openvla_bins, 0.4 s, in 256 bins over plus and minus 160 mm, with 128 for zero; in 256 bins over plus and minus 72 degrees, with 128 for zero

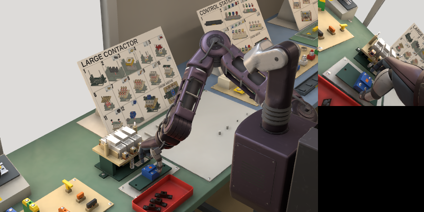R -26 179 1478, 1 85 52, -73 -35 59, 38, tips 12 4 105, 13 74 105, 6 36 62, -8 34 56, -18 33 50. Base. Camera 979, -1 -85 -52

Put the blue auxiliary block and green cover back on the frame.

128 140 135 128 128 128 90 128 132 128 128 124 128 127 128 128 128 128 127 128 128 128 128 128 128
